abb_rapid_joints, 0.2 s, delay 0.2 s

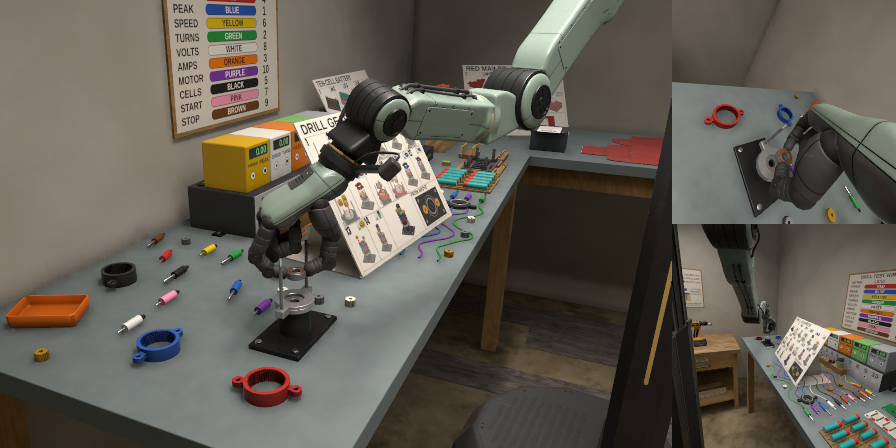R joints -73 43 55 -18 -67 31, 341 717 91, -1 -2 -100, 71 70 -2, 11, tips 22 35 129, 23 76 130, 8 54 78, -14 51 70. Torso joints 688. Base. Camera -103 1333 443, 49 -80 -34, -85 -53 1
MoveAbsJ [-73.1,43.0,55.3,-18.1,-66.7,30.7], vmax, fine, tool0;
g_MoveTo 11.3;
Set_thumb [22.5,34.6,128.6];
Set_index [23.5,76.3,130.2];
Set_middle [8.1,53.6,77.7];
Set_ring [-14.0,50.6,69.7];
Set_torso [687.9];
Set_base [0.0,0.0,0.0];

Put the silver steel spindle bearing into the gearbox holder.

MoveAbsJ [-73.0,42.6,53.2,-18.7,-63.7,32.3], vmax, fine, tool0;
g_MoveTo 7.7;
Set_thumb [22.2,36.2,127.5];
Set_index [23.9,72.3,128.8];
Set_middle [8.1,53.1,78.3];
Set_ring [-13.5,50.2,69.9];
Set_base [0.3,0.0,0.0];
